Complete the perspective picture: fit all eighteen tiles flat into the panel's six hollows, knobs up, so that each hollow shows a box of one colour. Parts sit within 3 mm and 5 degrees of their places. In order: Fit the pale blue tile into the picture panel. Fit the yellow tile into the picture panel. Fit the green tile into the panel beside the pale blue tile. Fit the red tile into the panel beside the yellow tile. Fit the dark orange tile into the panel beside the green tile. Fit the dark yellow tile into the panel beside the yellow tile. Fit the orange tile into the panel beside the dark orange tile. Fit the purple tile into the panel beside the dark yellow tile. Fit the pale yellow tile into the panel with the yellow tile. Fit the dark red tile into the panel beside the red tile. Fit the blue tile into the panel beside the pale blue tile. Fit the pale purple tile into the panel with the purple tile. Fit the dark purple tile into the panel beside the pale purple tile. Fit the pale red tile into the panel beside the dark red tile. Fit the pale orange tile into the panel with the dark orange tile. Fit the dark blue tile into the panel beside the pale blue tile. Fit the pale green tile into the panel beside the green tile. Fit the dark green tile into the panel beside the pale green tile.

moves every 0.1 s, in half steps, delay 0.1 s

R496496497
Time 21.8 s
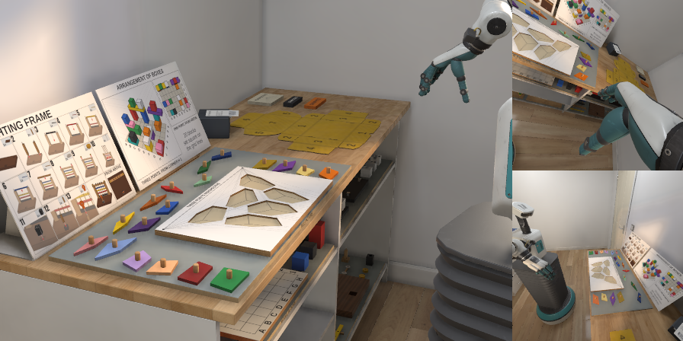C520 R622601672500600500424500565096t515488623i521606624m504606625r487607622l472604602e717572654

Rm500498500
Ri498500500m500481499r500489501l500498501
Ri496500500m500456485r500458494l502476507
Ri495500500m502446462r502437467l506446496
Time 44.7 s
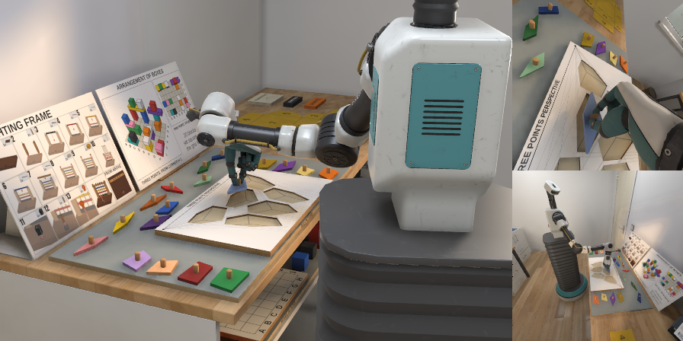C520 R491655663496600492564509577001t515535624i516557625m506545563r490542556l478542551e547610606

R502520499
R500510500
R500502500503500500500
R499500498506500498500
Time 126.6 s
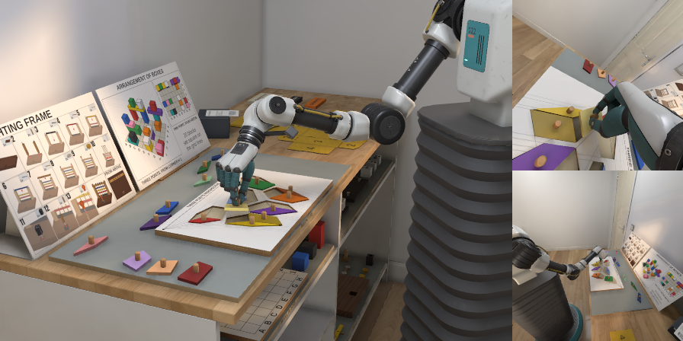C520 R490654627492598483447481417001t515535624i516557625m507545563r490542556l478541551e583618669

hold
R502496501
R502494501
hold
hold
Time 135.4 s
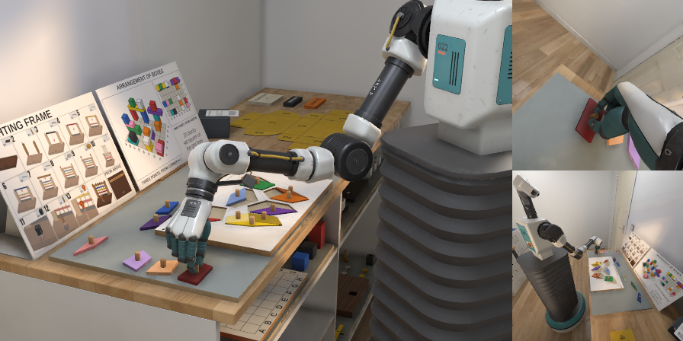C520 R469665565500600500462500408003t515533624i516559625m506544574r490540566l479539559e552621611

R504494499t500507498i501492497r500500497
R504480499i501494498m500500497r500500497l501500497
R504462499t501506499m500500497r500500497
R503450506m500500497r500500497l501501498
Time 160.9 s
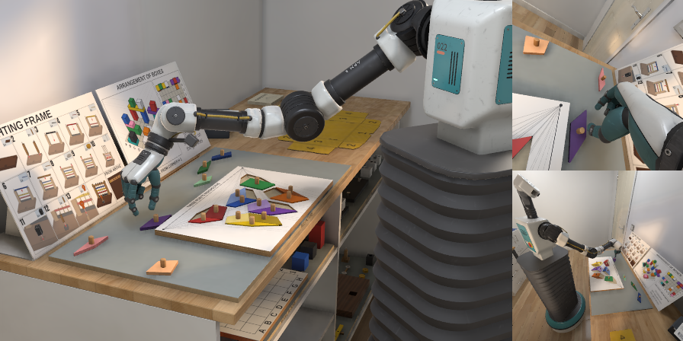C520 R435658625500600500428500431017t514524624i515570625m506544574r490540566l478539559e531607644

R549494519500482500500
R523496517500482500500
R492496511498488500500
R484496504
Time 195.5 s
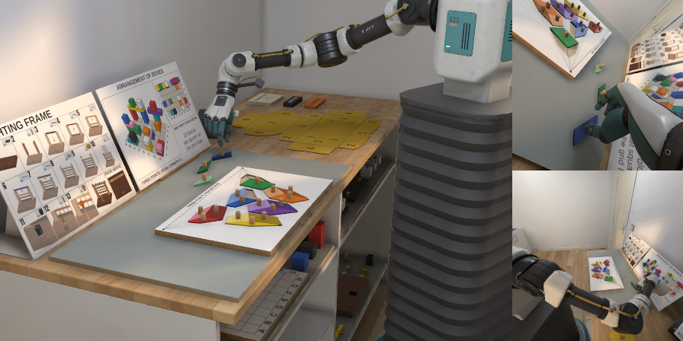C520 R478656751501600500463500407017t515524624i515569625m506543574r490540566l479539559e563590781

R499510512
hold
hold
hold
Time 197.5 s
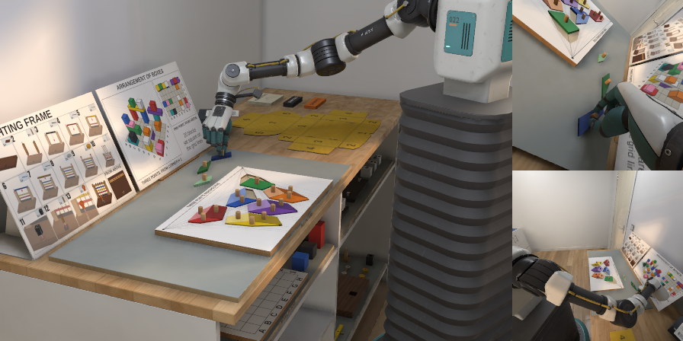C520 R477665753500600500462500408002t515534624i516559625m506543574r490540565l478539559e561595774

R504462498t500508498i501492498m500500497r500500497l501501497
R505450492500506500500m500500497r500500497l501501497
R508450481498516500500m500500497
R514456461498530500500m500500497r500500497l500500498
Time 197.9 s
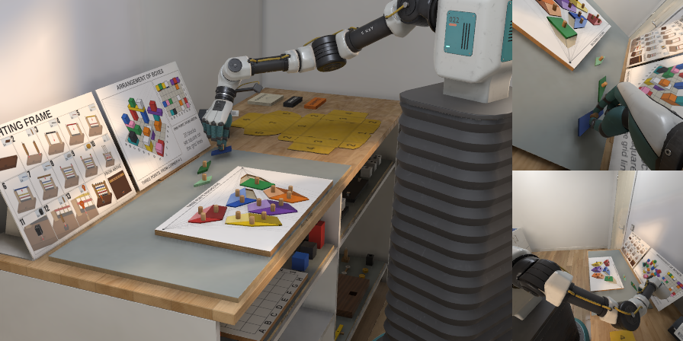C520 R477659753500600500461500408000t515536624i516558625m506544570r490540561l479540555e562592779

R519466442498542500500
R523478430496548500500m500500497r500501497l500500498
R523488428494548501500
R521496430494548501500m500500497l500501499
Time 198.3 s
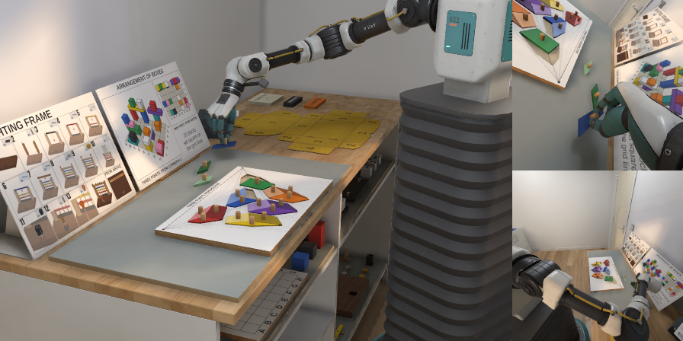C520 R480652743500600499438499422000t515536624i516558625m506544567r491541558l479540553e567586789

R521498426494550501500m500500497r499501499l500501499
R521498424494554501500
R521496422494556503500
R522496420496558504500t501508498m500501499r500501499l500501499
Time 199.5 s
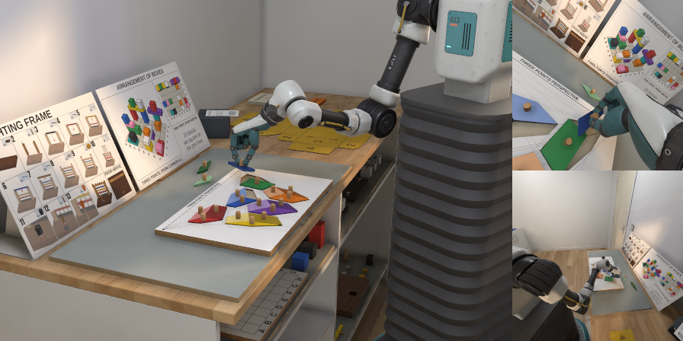C520 R494652691487599495408489537001t515536624i516558625m506545563r490543556l478542551e591631721

R527498402501568506500
R522496420501556506500
R515502447502538504500
R511508469502524502500
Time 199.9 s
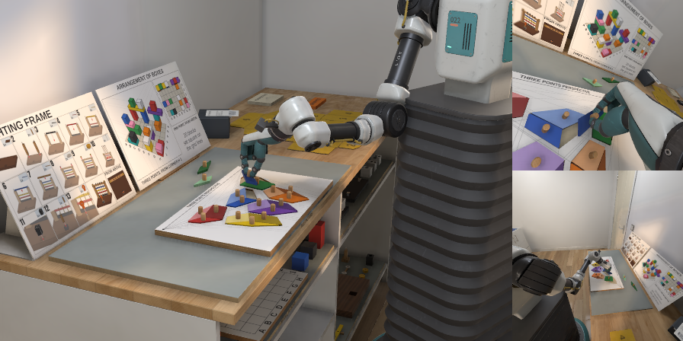C520 R499652671482598504435486575001t515536624i516558625m506545563r490543556l478542551e590622694

R507506487
hold
hold
hold
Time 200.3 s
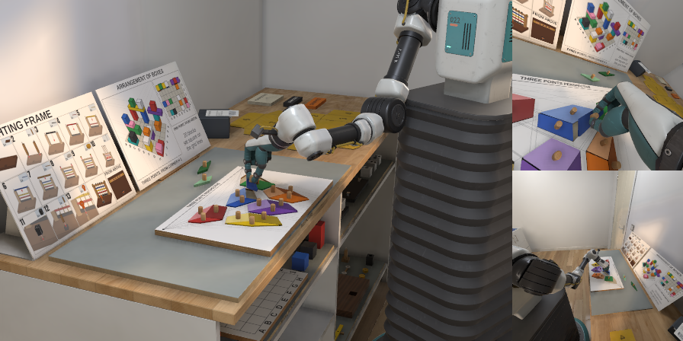C520 R500654667482598506444484581001t515536624i516558625m506545563r490543556l478542551e588618689

R502500500500496500500
R502506500500494500500
R502518500
R502526500
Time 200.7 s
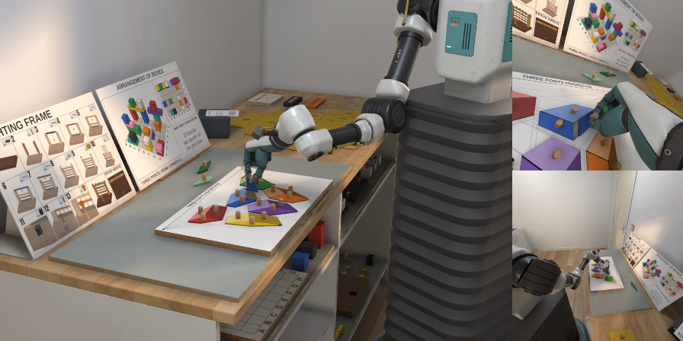C520 R500655667482598506441485580001t515536624i516558625m506545563r490543556l478542551e589619690

R504526500
R504518500
R504508498
R504502496
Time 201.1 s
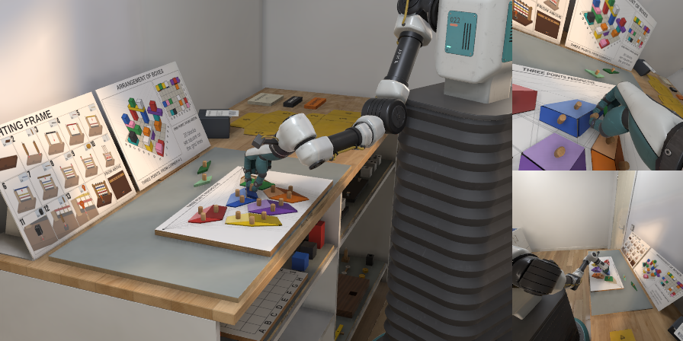C520 R500660667482598506441485580001t515536624i516558625m506545563r490543556l478542551e589619691

R500500498497500494500
R496500500495500486500
R494502503494500479500
R496502502494500479500
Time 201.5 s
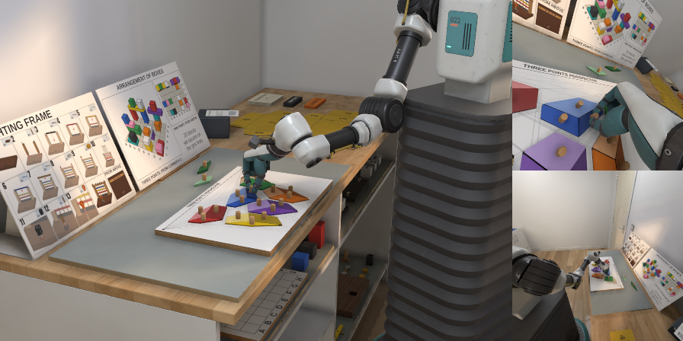C520 R499661667489599504441490580001t515536624i516558625m506545563r490543556l478542551e587618690

R498502502496500484500
R500500502
hold
hold
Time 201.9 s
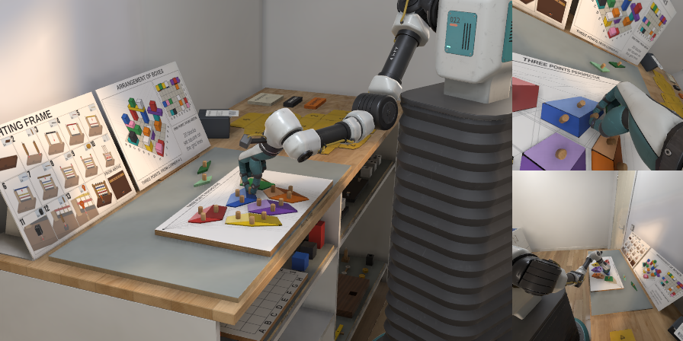C520 R499662667498600501440498580001t515536624i516558625m506545563r490543556l478542551e583616690

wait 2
Rt501506498i501495498m500500501l500500501
R502496498t500502499i500498499m500500501l500500501
Rt500499500i500501500m500500499l500500499
R502492500t500497500i500503500m500500499l500500499
R504478500t500495500i499505500
R502462502500498500500t500490500i499510500m500499505r500500503l501499503
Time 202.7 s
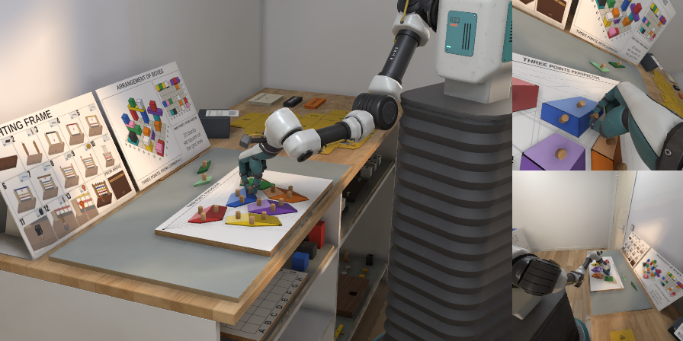C520 R499662667498600501440498580004t515533624i516560625m506545562r490543556l478542550e583616690

R491458511500486500500m500499504r500499504
R476464526500474500500t500495500i500505500m500499508r500498507l501498506
R460478544500456498500m500500505r500499504l500499503
R444490557500442498500m500501504r500501503
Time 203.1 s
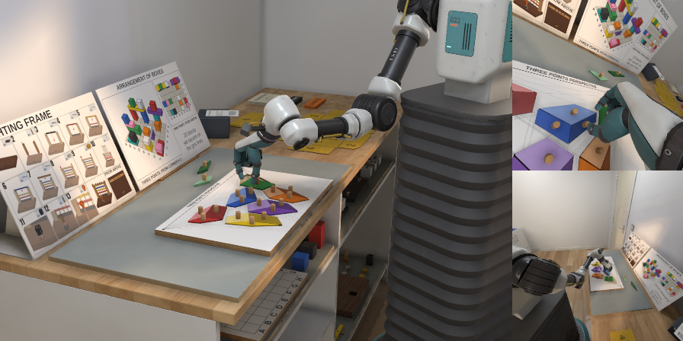C520 R495655670498600501430498572017t515525624i515569625m506543569r490541562l479540555e582617693

R433498568500432498500m500500502r500500502l500500502
R429496572498426500500m500500502
R427494576498422500500m500500502r500500502
R431496572500424500500m500500502r500500502l501500502
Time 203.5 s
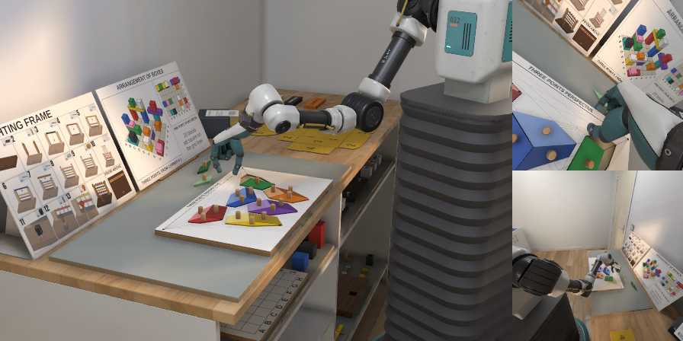C520 R481655685500600500405500530017t515524624i515570625m506544572r490541564l478539557e577622710

R436500566500430500500r500499501
R447504553500442500500m500500501r500499501
R464510539500460502500
R480514522498476502500
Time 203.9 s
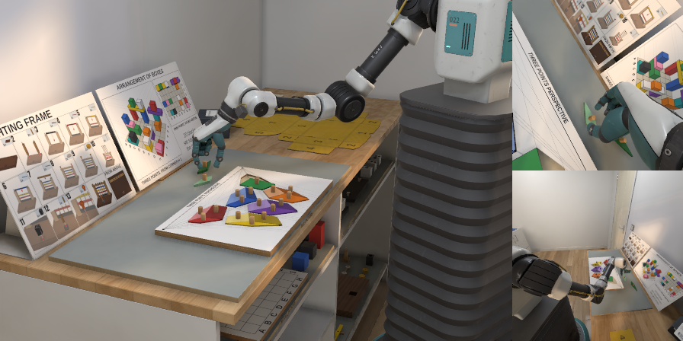C520 R468656697501600500401501484017t515524624i515570625m506544574r490540566l479539559e567619729

R493510509498488500500
R500500504500496500500
hold
hold
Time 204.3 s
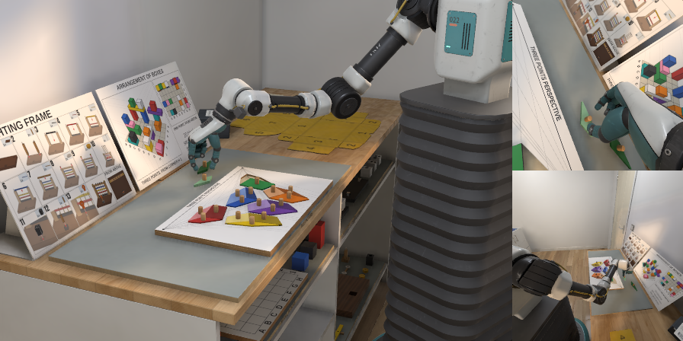C520 R466658699500600500403500476017t515524624i515570625m506544574r490540566l479539559e565617732

hold
hold
R502516500t500505500i500495500
R500534498i500490500
R502536498i500495500
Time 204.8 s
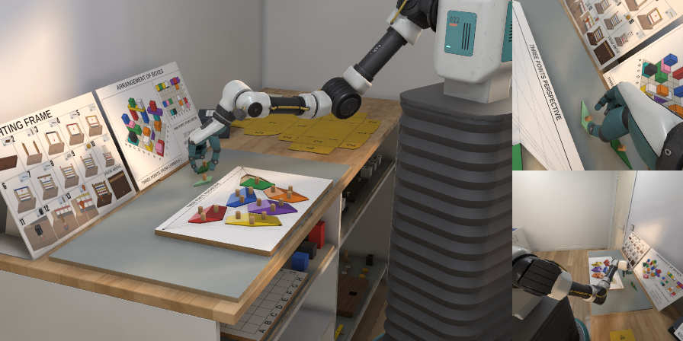C520 R466660700500600500403500476013t515527624i515567626m506544574r490540566l479539559e565617732

R502520498t500504500i500495500
Rt500504500i500497500
Rt500504500
R502496500t500502499i501497499
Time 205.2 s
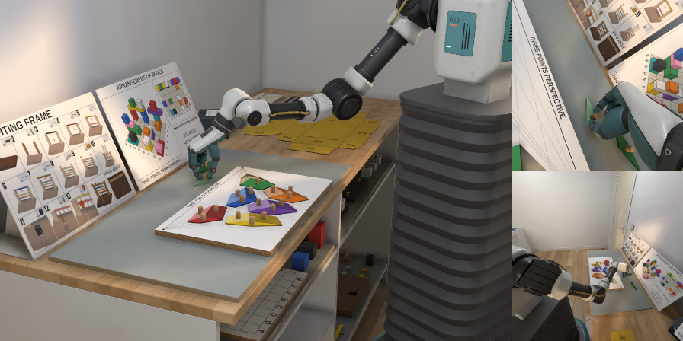C520 R466665699500600500403500476005t515532624i515560626m506544574r490540566l479539559e566618731

Rt500506498i501492498m500500498r500500498l500500499
Rt500501500i500498500m499500500r499500500l500500501
Rt500504499i500496499m500500499r500500499l500500499
Rt501508498i501493497m500500497r500500497l500500497
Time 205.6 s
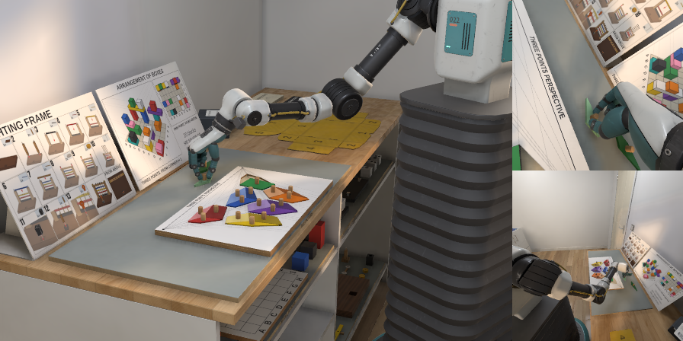C520 R466665699500600500403500477002t515533624i516558625m506544573r490540565l479539559e566618731

R504486500l501500497
R504470500i501493498m500500497r500500497l501501497
R508456499m500500497r500500497l501501498
R514450497502496500500m500500497l500500498
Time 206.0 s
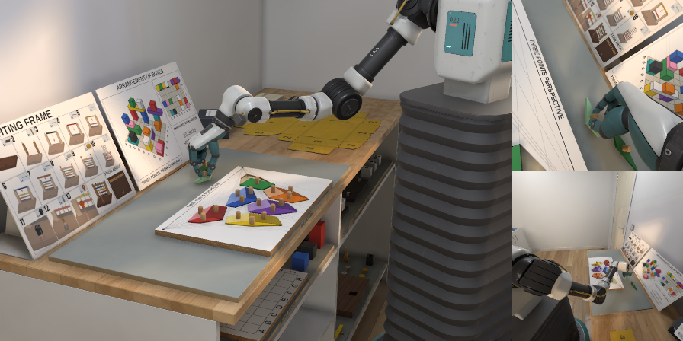C520 R466661699500600500403500477001t515534624i516557625m506544570r490540562l479540555e566618731

R532452497502490498500m500500497r500500497l500500498
R557458495504482496500
R579472495506476497500m500500497r500501497l500501498
R593484493508470497500
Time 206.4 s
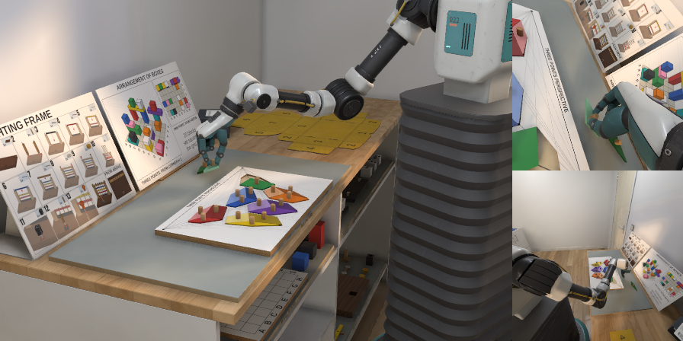C520 R474653699501600502405502468001t515534624i516557625m506544566r490540559l479540553e568619736

R593494493508470497500
R583498492508474497500m500501498r500501499l500501499
R563502494506480497500
R541508494502486498500
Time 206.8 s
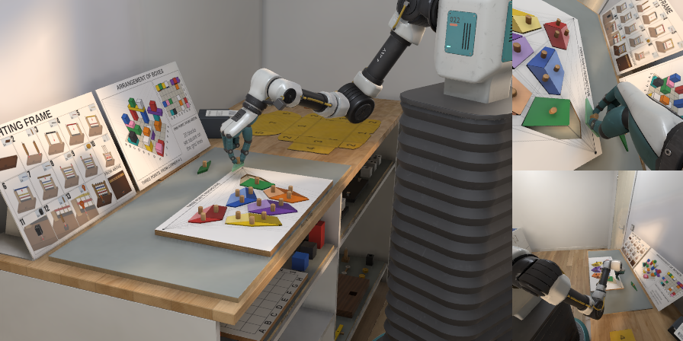C520 R492652698501600508413505451001t515534624i516557625m506545564r490541557l478542551e577624744

R520508498500492498500r499501499
R508504499
hold
hold
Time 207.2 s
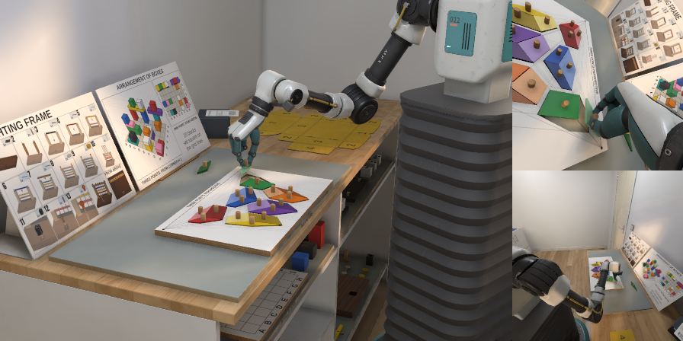C520 R495654697502600509416506446002t515534624i516557625m506545563r490542556l478542551e580625746

R502496498
R502506498
R502522498
R502532498
R502528498
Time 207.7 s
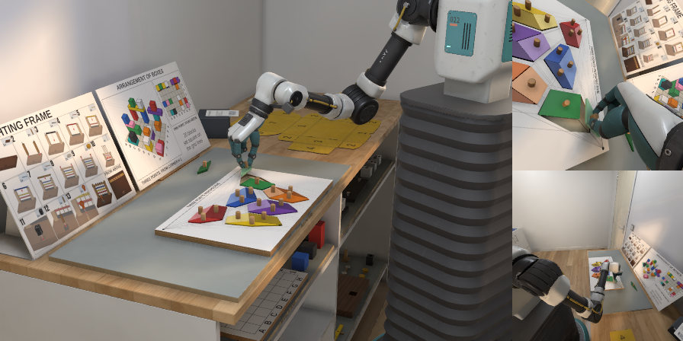C520 R495656697502600509416507447002t515534624i516557625m506545563r490542556l478542551e581626745

R501518492
R499506484
R497500484498498502500
R499500492494498503500
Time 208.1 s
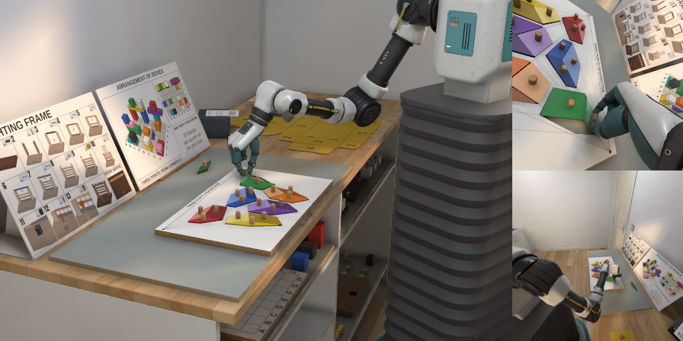C520 R495661696502600509416507447002t515534624i516557625m506545563r490542556l478542551e582627743

R502502502489500505500
R503502506486500505500
R503502506487500505500
R504502502492500503500
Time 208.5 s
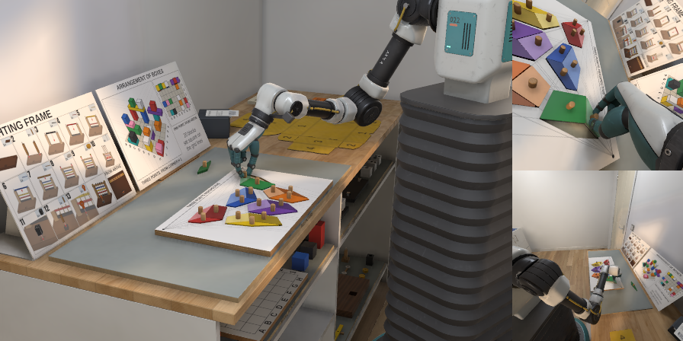C520 R495662695499600502416501446002t515534624i516557625m506545563r490542556l478542551e583627747

R502502500
hold
hold
R502496498t501506498i501495498r500501500
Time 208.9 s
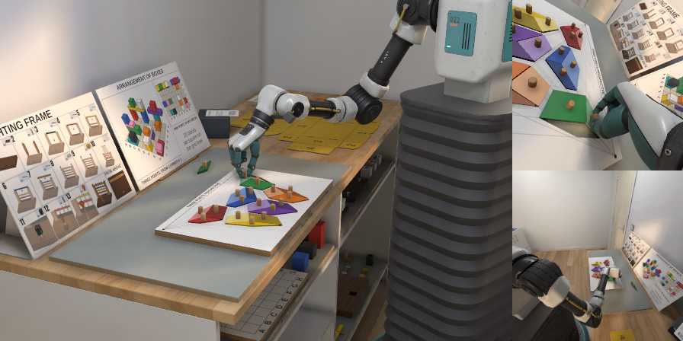C520 R495662696498600499416498446002t515534624i516557625m506545563r490542556l478542551e584627749

Rt500502500i500498500r500501500
Rt500499500i500501500r500499500
R502494500t500497500i500503500r500499500
R502478500t500495500i499505500
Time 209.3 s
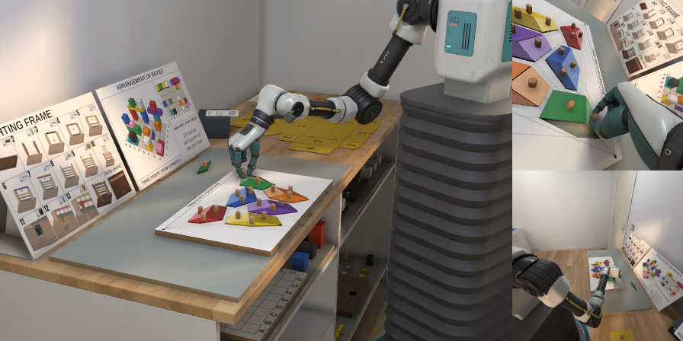C520 R495662696498600499416498446003t515533624i516558626m507545563r490543556l478542551e584627749

R500462500t500490500i499511500m500498503r500500503l501498502
R489458509500496500500t500493500m500499503r500499504l500499503
R478466524500488498500m500499507r500499507l501498506
R460478540500480500500m500500505l500499504
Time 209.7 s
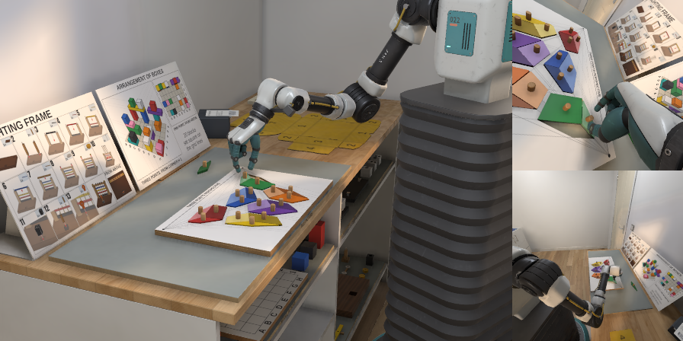C520 R494657696498600499417498445016t515525624i515567625m507544565r490541559l478540553e582625751

R449490553500474500500r500500504l500500503
R440496567502472498500m500500502r500500502l500500502
R435494570502468498500m500500502r500500502
R433494570500466500500m500500502
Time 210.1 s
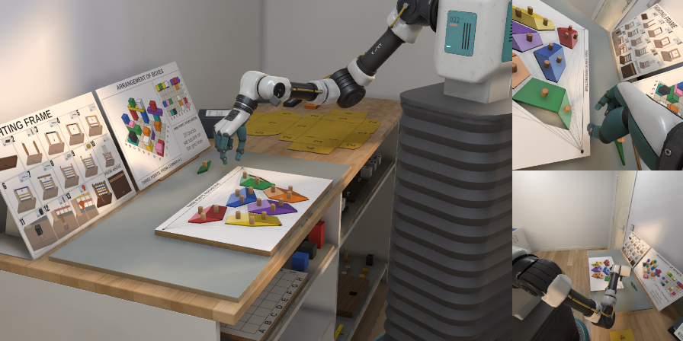C520 R484655707499600499427499432017t515524624i515570625m507543570r490541564l478540558e571615761

R435496570500468500500m500500502l501500501
R442500565502472500500m500500502
R453506552502476500500m500500502
R469512533500482500500
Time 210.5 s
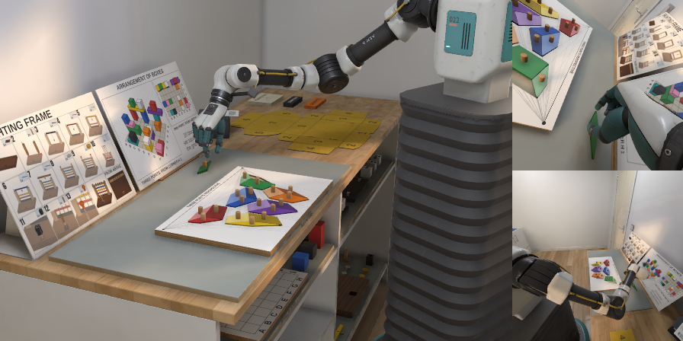C520 R470655722500600500444500417017t515524624i515570625m507543573r490541566l479539559e559605760

R482514520500488500500
R495510510
R502502502502498502500
hold
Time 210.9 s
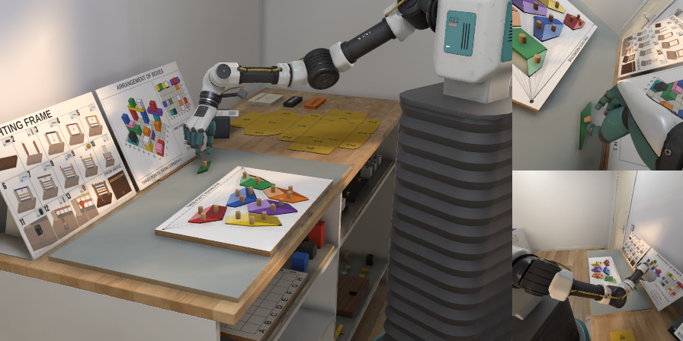C520 R465658727501600500452500412017t515524624i515570625m507543574r490541566l479539559e553600754

hold
hold
hold
R504514500t500504500i500495500
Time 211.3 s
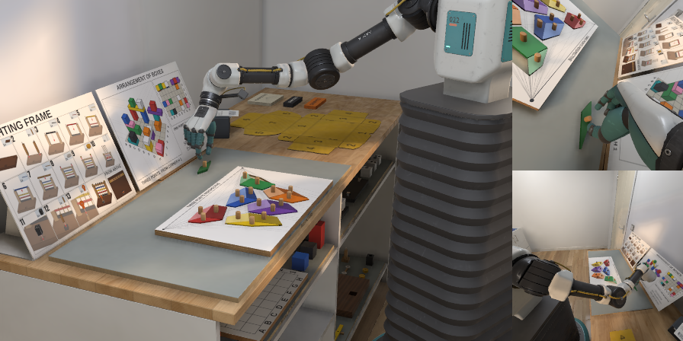C520 R465658727500600500452500412017t515524624i515570625m507543574r490541566l479539559e553600754

R504532498t500510500i501490500
R504534498t500502500i500497499
R504520498t500506499i500494498m500500497r500500497l500500498
R502506500t500502500i500496500m499500500r500499500l500499500
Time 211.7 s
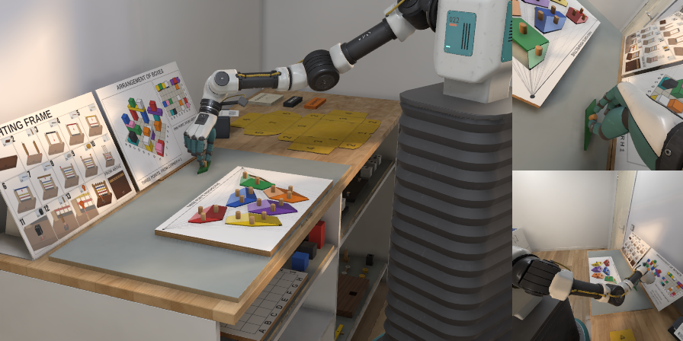C520 R465664727500600500452500412008t515530624i516563625m507543574r490541566l479539559e553601751

Ri500499501l500500501
Rt500502501i500499501m500500502r500500502
Rt500503500i500497500
Rt500502500i500498500
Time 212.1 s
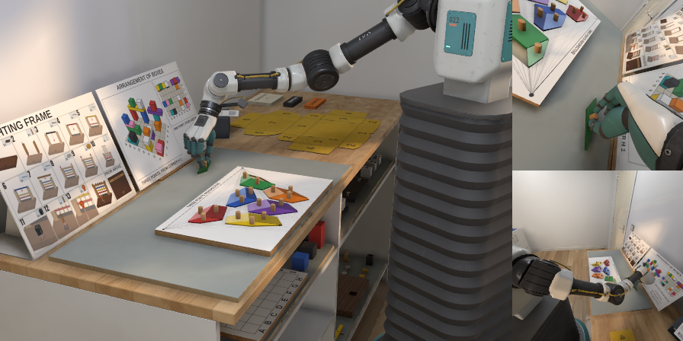C520 R464665727500600500452500412004t515533624i516560625m506543574r490540566l479539560e552601750

Rt500504499i501495499m500500499r500500499l500500499
Rt500508497i501492497m500500497r500500497l500500497
R504492498l501500497
R504478498t501508498i501493498m500500497r500500497
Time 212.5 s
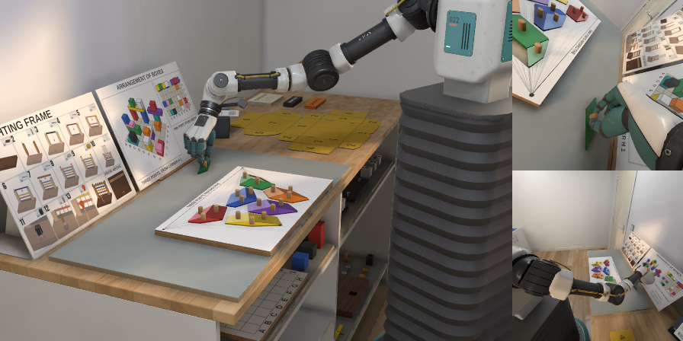C520 R464665727500600500452500412001t515535624i516557625m506543572r490540564l478539558e552601750

R506462501m500500497r500500497l501501498
R508450499500506500500m500500497l501500498
R513448495498514500500m500500497r500500497l500500498
R521456486498530502500i501492497m500500497l500500498
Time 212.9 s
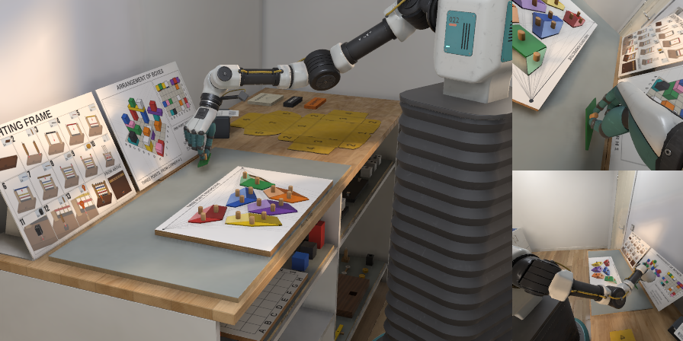C520 R465658727500600500450500413000t515535624i516558625m507544569r490540561l479540555e554601754

R532464479498544502500m500500497r500501497l500500498
R541478472498556502500
R543488468498562502500i501493498m500500497r500501498l500501498
R546496464498566504500
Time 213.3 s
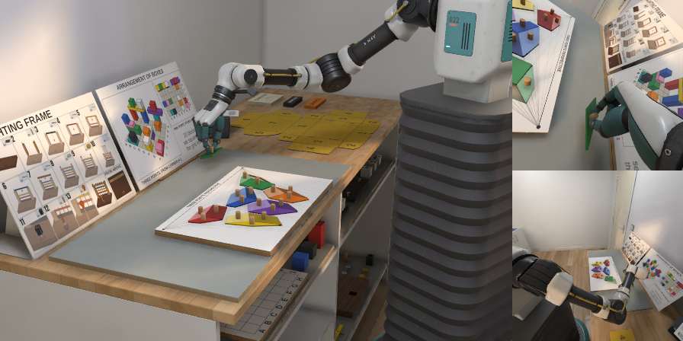C520 R471652723498600500425499434000t515535624i516557625m507544566r490541558l479540553e563606765

R546498462498570504500
R548498460498576504500m500501498r499501499l500501499
R548498460499578506500
R548496460501578506500
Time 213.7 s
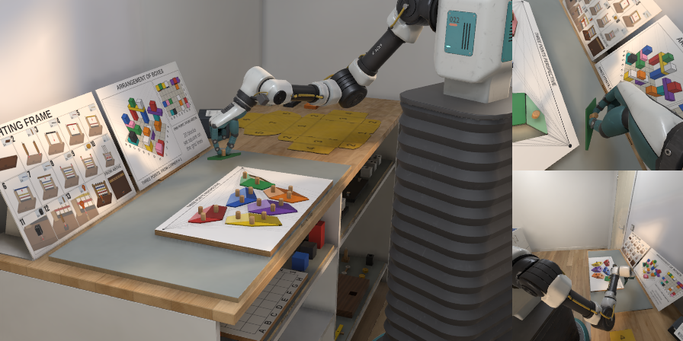C520 R480652715495600499402495479001t515535624i516558625m507544563r490542557l478541551e574617762

R548498460502578504500r500501499
R550498460502578502500
R550500458502578502500
R548498460504578502500
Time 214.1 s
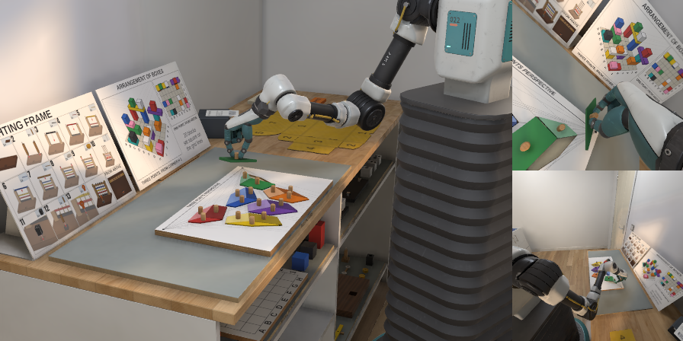C520 R490652708492600503406492533001t515535624i516558625m507545562r490543556l478542551e584628739

R550498458504578502500
R546498460504572502500
R539498465504562500500
R530500475504548498500
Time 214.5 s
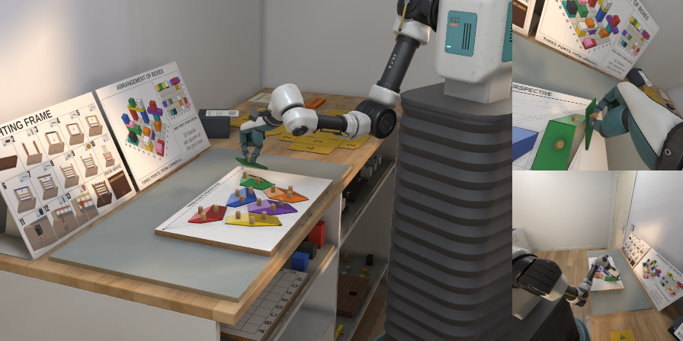C520 R500652700493599508436489576001t515535624i516558625m507545562r490543556l478542551e588629716

R520504484502532498500
R513506491502516500500
R506502497
hold
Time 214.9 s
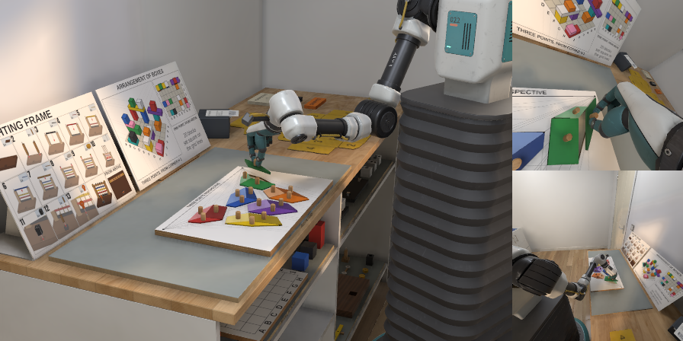C520 R503653697495599512452487587001t515535624i516558625m507545562r490543556l478542551e586626708

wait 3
R502498500
hold
R502498500500502500500
hold
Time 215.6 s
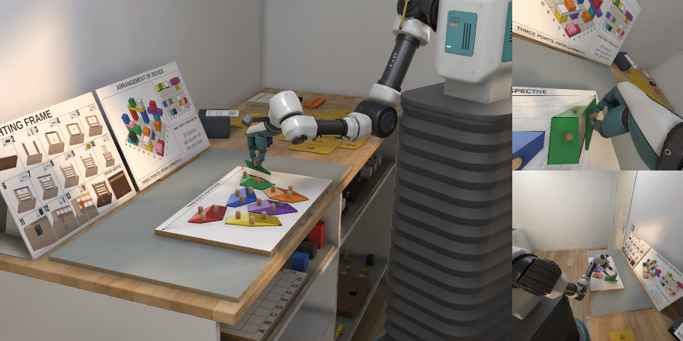C520 R503654697495599512452487587001t515535624i516558625m507545562r490543556l478542551e586626707

hold
hold
R504500500498498500500
R506504501
R506516501
